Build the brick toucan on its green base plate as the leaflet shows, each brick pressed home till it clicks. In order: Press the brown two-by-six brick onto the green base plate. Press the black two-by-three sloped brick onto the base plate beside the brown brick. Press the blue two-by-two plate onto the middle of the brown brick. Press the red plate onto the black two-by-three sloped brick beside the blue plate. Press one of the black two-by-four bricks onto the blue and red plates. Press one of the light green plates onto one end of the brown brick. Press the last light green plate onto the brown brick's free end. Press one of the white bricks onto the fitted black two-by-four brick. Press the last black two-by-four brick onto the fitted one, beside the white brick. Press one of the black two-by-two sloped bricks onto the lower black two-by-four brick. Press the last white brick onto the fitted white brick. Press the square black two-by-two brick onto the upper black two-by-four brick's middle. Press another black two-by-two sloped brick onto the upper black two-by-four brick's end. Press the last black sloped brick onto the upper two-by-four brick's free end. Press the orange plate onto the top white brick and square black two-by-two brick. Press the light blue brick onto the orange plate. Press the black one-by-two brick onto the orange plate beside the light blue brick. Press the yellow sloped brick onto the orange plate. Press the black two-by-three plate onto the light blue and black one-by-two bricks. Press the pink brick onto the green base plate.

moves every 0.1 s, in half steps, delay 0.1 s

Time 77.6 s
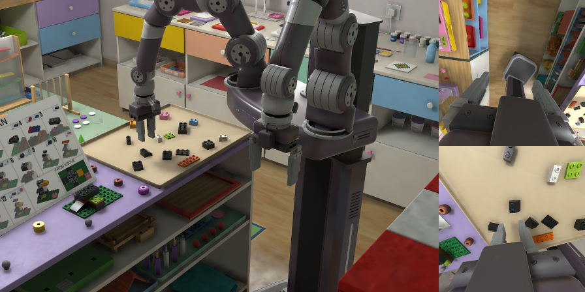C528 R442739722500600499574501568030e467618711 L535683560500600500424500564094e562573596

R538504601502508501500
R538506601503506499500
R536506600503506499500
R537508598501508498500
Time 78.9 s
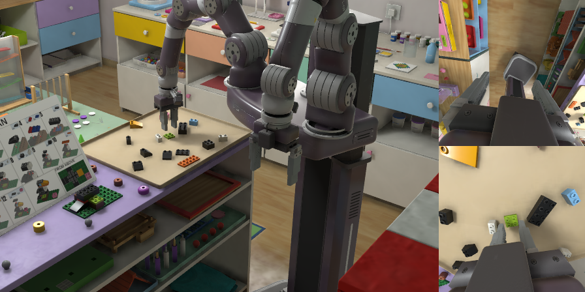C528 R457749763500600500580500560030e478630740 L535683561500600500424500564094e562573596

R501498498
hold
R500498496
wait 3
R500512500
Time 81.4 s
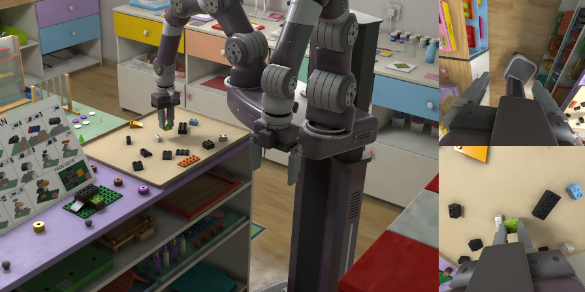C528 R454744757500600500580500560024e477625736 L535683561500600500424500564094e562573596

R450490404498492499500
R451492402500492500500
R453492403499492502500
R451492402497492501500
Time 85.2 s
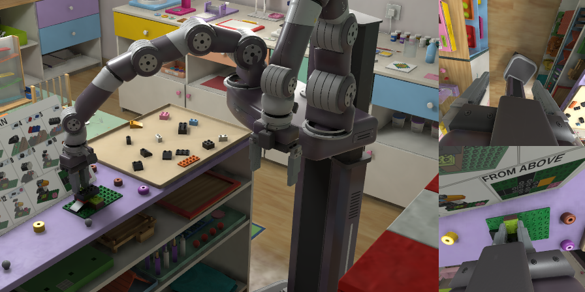C528 R399749650501600499559500581024e451649668 L535683560500600500424500565094e562573596

R499500497
R499504497
R501508503
R503512504
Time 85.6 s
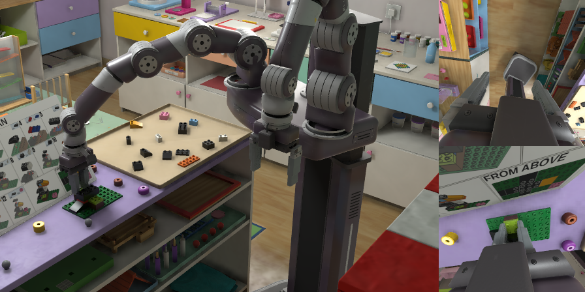C528 R398749650501600499559500581024e450650667 L535683560500600500424500564094e562573596

R503516504
hold
hold
R503504504
R503496504500500500510
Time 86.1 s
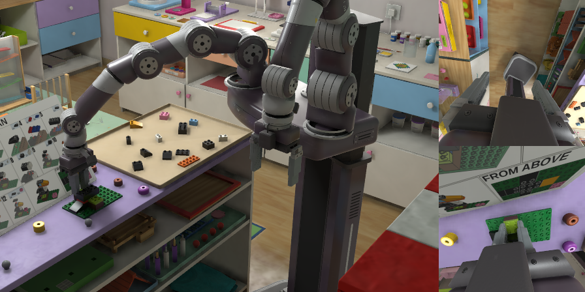C528 R398750650500600499559501581024e450652668 L536683560500600500424500564094e562573596

R503494504500500500508
hold
hold
hold
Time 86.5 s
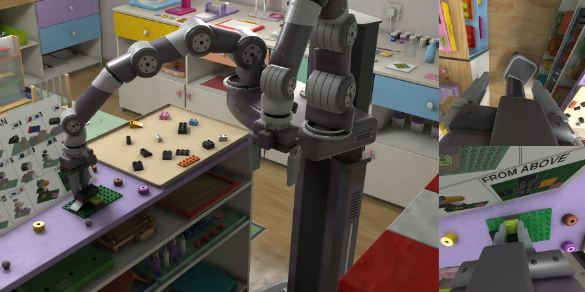C528 R398750650500600499559501581024e450650668 L535683560500600500424500565094e562573596

hold
R502496501
R502476501
R504452502
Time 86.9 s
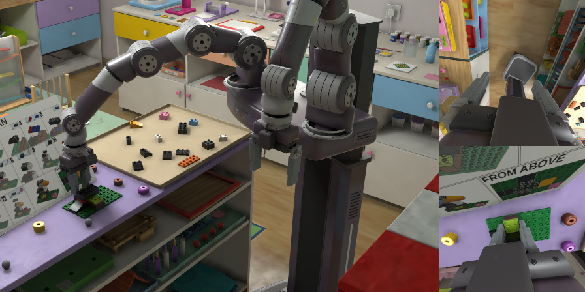C528 R399749650500600499559501581032e450650668 L535683560500600500424500564094e562573596

R514432512500502500500
R528428527501506498500
R549452548501510498500e525428525
R566480566503514499500e532442533
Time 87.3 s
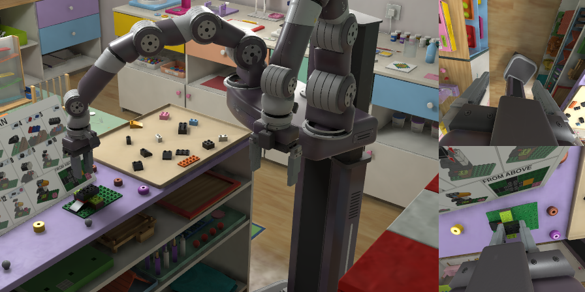C528 R402735654500600499562501579032e453636670 L535683560500600500424500564094e562573596

R576496574503516499500e530448537 Le497500496
R578502575501516498500
R578504575501516498500
R578504575501516498515
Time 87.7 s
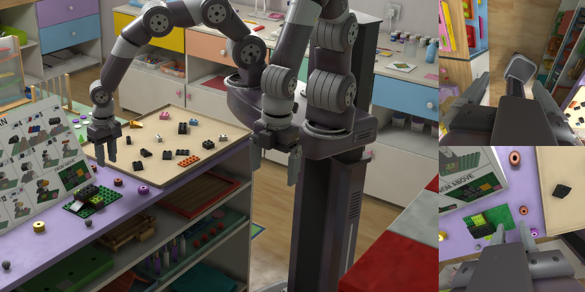C528 R418735670500600500570501571032e459624677 L535683560500600500424500564094e562572596

R578504575501516498500
R578504575500516500500
R578504575500516500500
R578504575501516498500
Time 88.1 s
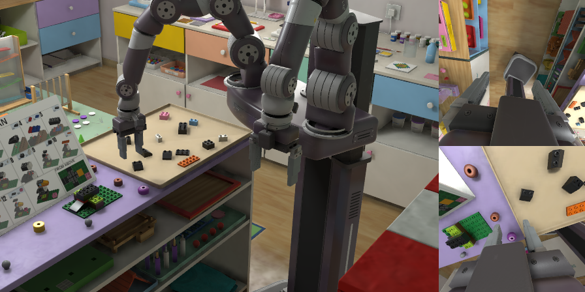C528 R435736686499600499578501562047e465617687 L535683560500600500424500564094e562572596

R576504574501516498500
R576506574501516498500
R578506575501516498500
R578504575501516498500
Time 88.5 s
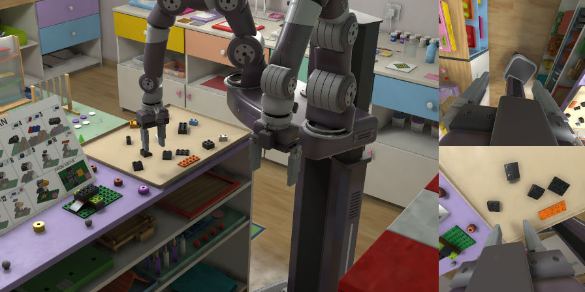C528 R451738702500600499585501552047e470614698 L535683560500600500424500565094e562573596

R578504575501516498500
R576504574503516499500e548502558 Le500502500
R577504572500516500500e562506553 Le500502500
R577504572500516500500e564506554
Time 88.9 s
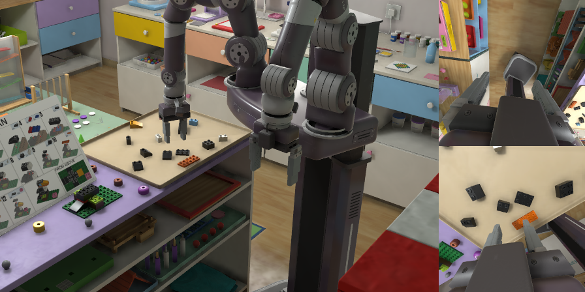C528 R468739719500600500591500542047e478613711 L535683560500600500424500564094e562573596

R576504574503516499500e559506555
R578506575501516498500e561508552 Le503502504
R576506574499516497500e566510546 Le500498500
R573504574501516498500e561506547
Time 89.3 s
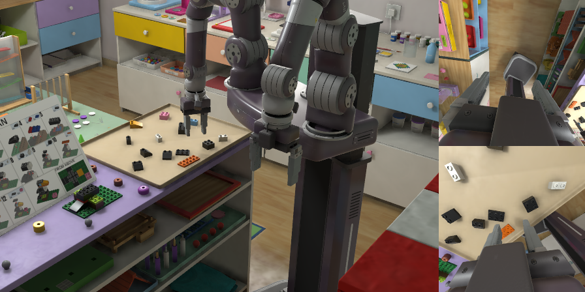C528 R484740735500600499595501531047e492615723 L535683561500600500424500565094e562573596

R576504574503516499500e558508548
R574506573503516499500e559512542 Le502500501
R566518566501514498500e550522539 Le500498500
R555528553501510498500
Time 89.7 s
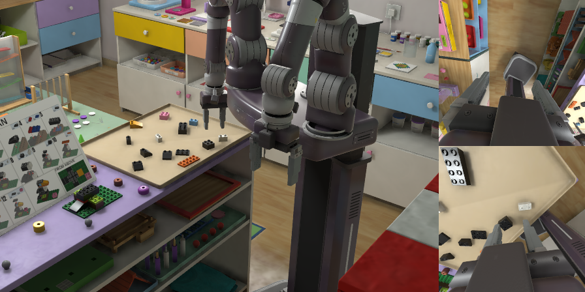C528 R500742751499600500598501519047e505617733 L535683561500600500424500564094e562573596

R535534533501506498500
R515534515501504498500
R504522505
hold
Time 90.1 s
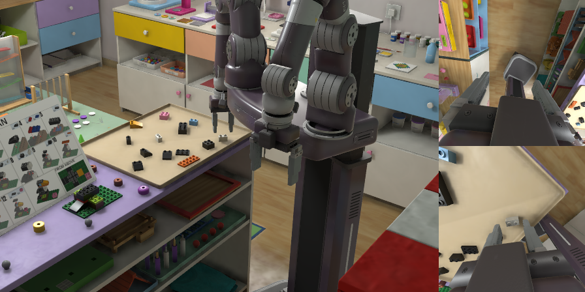C528 R507749757500600499599500515047e511624740 L535683561500600500424500564094e562573596

hold
hold
R501498498
R501500498
R501508498
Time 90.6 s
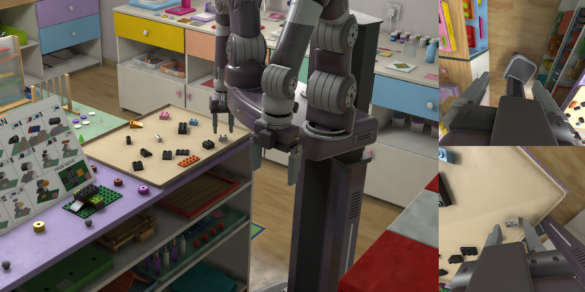C528 R507749757500600500599500515047e511625740 L535683561500600500424500565094e562573596

R501514498
R501520498
R501522498
R501520498
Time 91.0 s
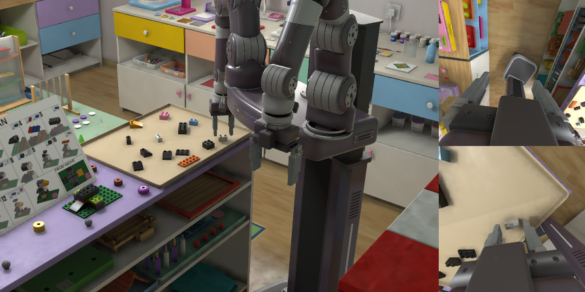C528 R507752757500600500599500515047e511627742 L535683561500600500424500565094e562573596

R500516500
hold
hold
R501498498500500500472
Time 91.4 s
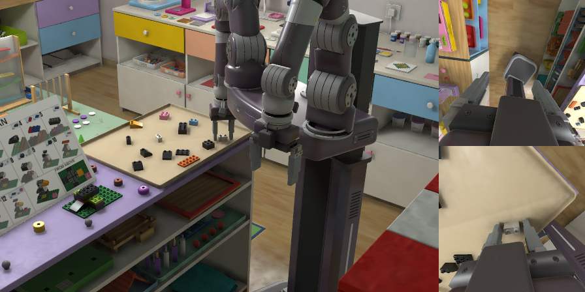C528 R507756757500600500599500515047e510631743 L535683561500600500424500564094e562573596

hold
hold
R500498500
hold
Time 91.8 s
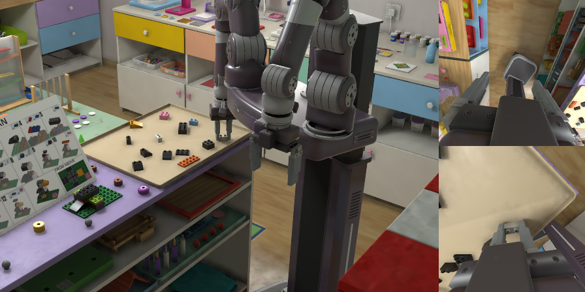C528 R507756757500600500599500515030e510631743 L535683561500600500424500564094e562573596

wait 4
R499500497
hold
hold
hold
R501476498
